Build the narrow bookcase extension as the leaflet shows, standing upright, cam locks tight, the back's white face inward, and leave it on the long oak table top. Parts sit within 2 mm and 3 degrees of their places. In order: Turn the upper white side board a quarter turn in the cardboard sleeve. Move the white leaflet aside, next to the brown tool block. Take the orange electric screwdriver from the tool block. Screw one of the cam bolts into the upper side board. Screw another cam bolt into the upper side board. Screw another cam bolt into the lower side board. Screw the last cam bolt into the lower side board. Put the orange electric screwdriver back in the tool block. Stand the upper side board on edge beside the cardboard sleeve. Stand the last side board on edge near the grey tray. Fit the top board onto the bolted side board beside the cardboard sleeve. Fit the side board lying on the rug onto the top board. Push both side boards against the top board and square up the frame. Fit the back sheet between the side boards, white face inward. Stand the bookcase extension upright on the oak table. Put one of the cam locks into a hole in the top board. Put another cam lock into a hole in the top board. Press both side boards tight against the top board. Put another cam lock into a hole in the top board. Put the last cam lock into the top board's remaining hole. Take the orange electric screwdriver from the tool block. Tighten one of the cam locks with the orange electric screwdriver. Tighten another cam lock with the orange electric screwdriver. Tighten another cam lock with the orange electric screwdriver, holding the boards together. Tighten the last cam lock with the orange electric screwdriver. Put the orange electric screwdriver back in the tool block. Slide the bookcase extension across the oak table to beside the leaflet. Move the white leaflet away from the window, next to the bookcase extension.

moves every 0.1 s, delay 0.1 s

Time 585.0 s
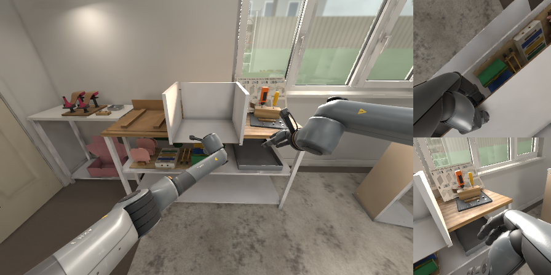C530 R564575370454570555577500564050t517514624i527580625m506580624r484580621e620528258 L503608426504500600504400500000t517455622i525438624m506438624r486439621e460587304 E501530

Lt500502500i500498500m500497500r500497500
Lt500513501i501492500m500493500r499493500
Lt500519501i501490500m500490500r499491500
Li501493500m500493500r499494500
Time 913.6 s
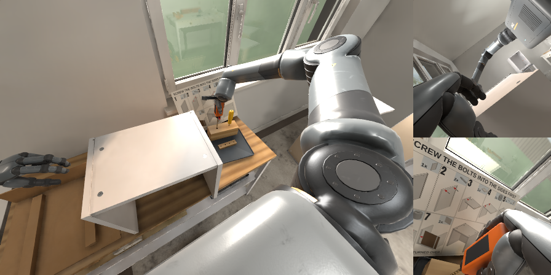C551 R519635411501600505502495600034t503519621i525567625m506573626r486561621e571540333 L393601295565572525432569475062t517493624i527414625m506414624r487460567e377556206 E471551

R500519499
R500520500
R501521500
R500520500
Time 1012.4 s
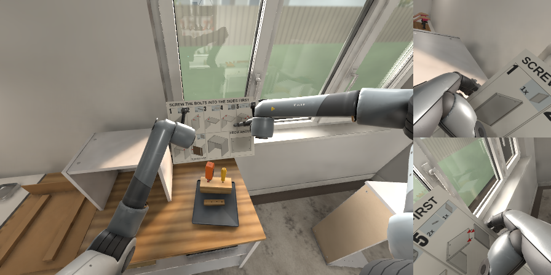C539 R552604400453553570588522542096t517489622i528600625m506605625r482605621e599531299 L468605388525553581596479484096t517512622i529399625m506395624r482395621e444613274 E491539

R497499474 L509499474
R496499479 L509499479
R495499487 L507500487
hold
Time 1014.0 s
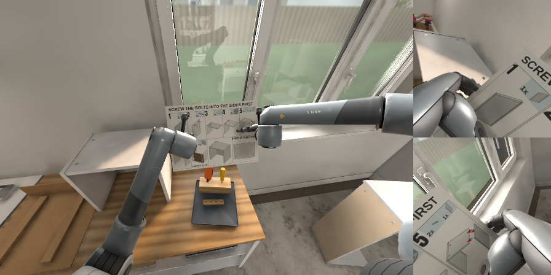C539 R553604390452553570588522543096t517489622i528600625m506605625r482605621e605530293 L470604378525553581596479484096t517512622i529399625m506395624r482395621e443619266 E491539

B499500486
B500500484
B500500484
B499500483
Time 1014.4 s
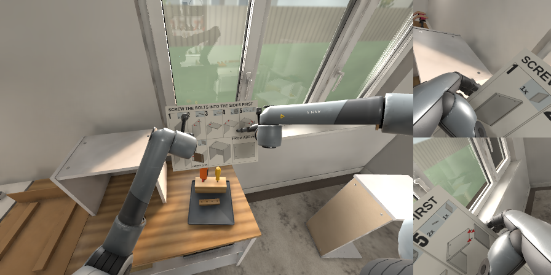C539 R553604390452553570588522543096t517489622i528600625m506605625r482605621e605530293 L470604378525553581596479484096t517512622i529399625m506395624r482395621e442619266 E491539

B499500484
B499500484
B499500484
B499500485
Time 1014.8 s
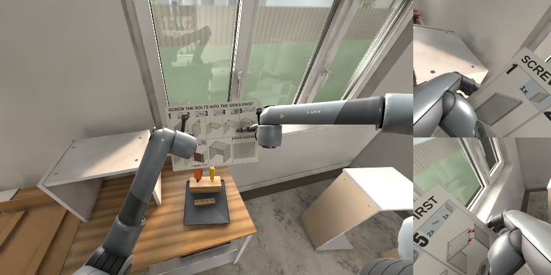C539 R553604390452553570588522543096t517489622i528600625m506605625r482605621e605530293 L470604378525553581596479484096t517512622i529399625m506395624r482395621e442619266 E491539

B500500487
B500500489
B499500491
B499500494
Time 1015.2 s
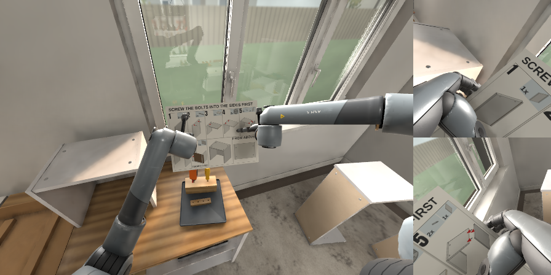C539 R553604390452553570588522543096t517489622i528600625m506605625r482605621e605530293 L470604378525554581596479484096t517512622i529399625m506395624r482395621e442619266 E491539

B500500497
hold
B500500498
B500500496
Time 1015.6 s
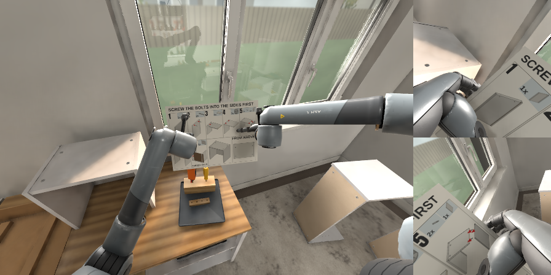C539 R553604390452553570588522543096t517489622i528600625m506605625r482605621e605530292 L470604378525553581596479484096t517512622i529399625m506395624r482395621e443619267 E491539

B500500493
B499500490
B499500487
B499500485
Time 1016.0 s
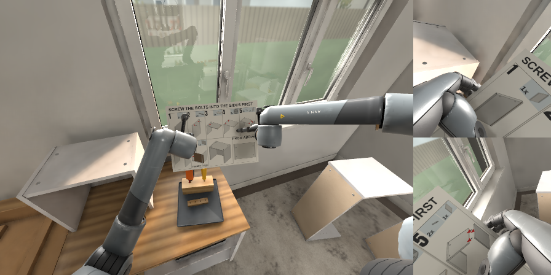C539 R553604390452553570588522543096t517489622i528600625m506605625r482605621e605530293 L470604378525554581596479484096t517512622i529399625m506395624r482395621e443619266 E491539

B499500484
B499500484
B500500484
B500500484
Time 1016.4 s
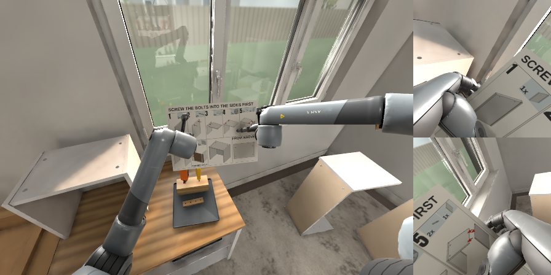C539 R553604390452553570588522543096t517489622i528600625m506605625r482605621e605530293 L470604378525553581596479484096t517512622i529399625m506395624r482395621e442619266 E491539

B499500484
B499500485
B499500486
B499500488
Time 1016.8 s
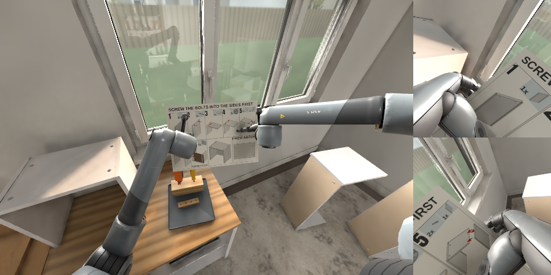C539 R553604390452553570588522543096t517489622i528600625m506605625r482605621e605530293 L470604378525553581596479484096t517512622i529399625m506395624r482395621e442619266 E491539

B499500490
B500500493
B500500496
hold
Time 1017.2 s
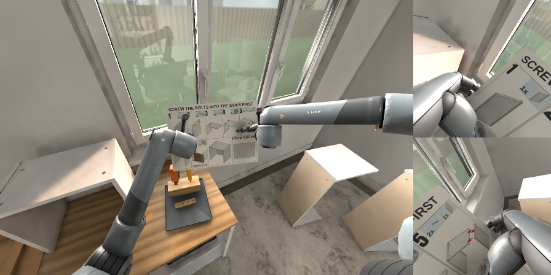C539 R553604390452553570588522543096t517489622i528600625m506605625r482605621e605530292 L470604378525553581596479484096t517512622i529399625m506395624r482395621e442619267 E491539

B500500498
B500500497
B500500494
B499500491
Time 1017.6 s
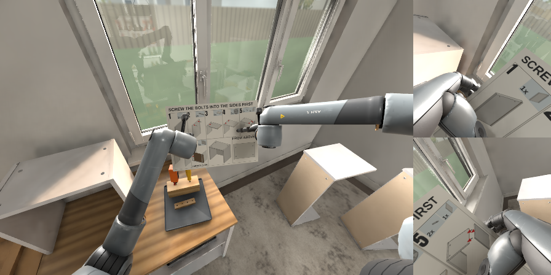C539 R553604390452553570588522543096t517489622i528600625m506605625r482605621e605530292 L470604378525553581596479484096t517512622i529399625m506395624r482395621e443619266 E491539

B499500488
B499500486
B500500485
B500500484
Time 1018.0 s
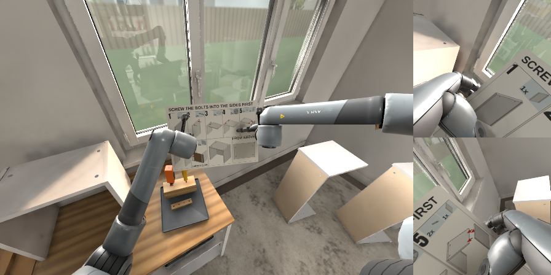C539 R553604390452553570588522543096t517489622i528600625m506605625r482605621e605530293 L470604378525553581596479484096t517512622i529399625m506395624r482395621e442619266 E491539

B499500483
B499500483
B499500484
B499500485
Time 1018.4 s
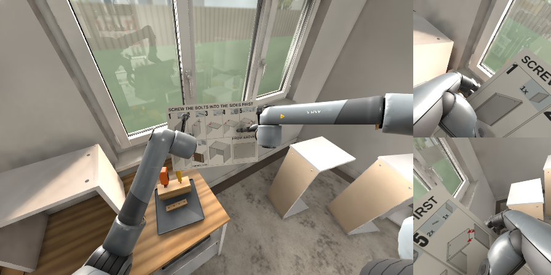C539 R553604390452553570588522543096t517489622i528600625m506605625r482605621e605530293 L470604378525553581596479484096t517512622i529399625m506395624r482395621e442619266 E491539

B499500486
B500500487
B500500490
B499500492
